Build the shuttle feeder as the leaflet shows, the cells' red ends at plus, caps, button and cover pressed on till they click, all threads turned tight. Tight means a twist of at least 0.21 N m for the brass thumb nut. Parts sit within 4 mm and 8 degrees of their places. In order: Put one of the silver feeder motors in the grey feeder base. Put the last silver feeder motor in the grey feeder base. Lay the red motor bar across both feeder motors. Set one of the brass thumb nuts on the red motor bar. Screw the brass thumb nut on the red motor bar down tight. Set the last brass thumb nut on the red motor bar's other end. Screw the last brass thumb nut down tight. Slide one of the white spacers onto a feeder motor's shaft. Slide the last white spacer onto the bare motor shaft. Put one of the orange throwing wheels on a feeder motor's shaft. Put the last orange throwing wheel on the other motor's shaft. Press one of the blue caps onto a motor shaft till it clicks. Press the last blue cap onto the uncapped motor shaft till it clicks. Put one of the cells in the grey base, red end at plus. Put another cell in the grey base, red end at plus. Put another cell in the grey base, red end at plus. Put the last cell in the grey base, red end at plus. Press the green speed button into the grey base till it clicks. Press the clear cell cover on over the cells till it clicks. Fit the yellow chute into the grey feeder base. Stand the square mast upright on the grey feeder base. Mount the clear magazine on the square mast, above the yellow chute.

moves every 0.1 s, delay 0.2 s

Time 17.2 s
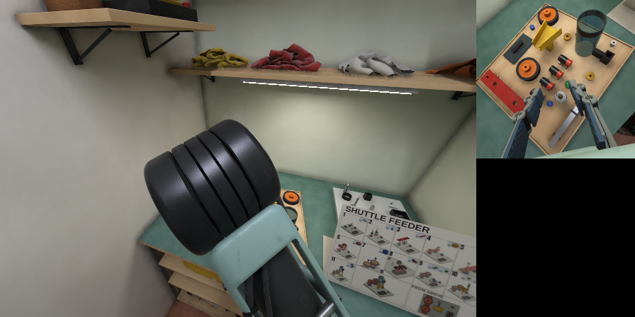C534 R502641370541585534564500423052e493527281

hold
hold
hold
R500507500
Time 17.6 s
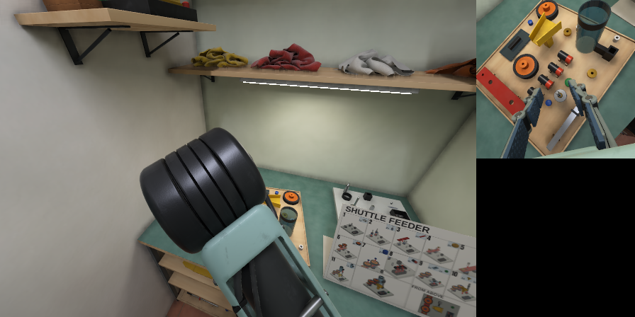C534 R502647370541585534564500423052e490530283

R500516500
R500526501
R500533501
R500536500
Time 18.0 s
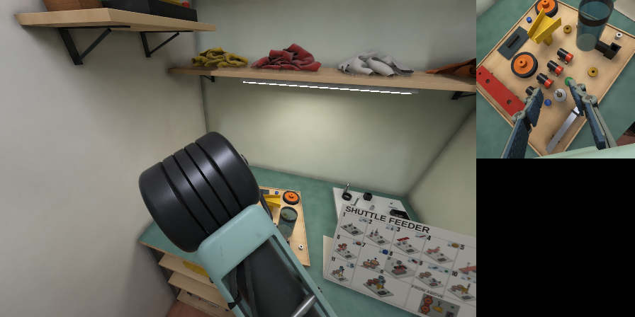C534 R502652370541585534564500423052e489532284

R500537499
R500531500
R500525500
R500516500
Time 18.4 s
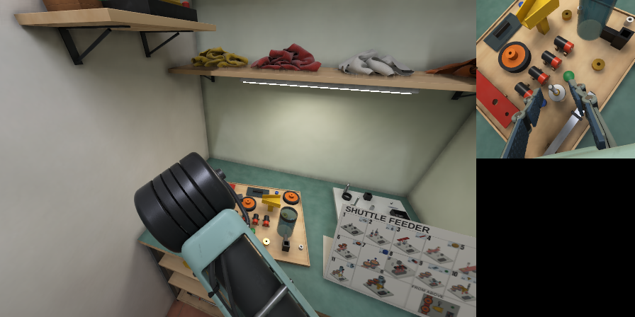C534 R502668370541585534564500423052e483541289

R499509500
R499504500
hold
hold
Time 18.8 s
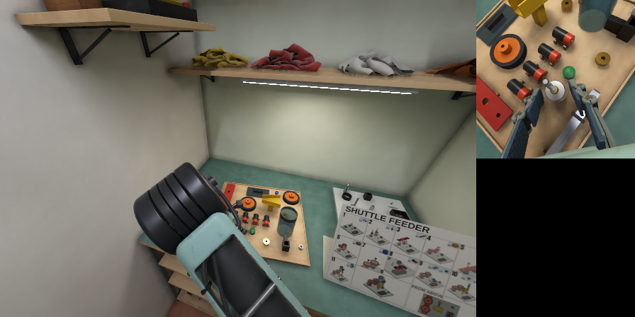C534 R502674371541585534564500423052e480547291

R500499500500500500460
R500499500500500500460
R500500500500500500460
R501500500500500500460
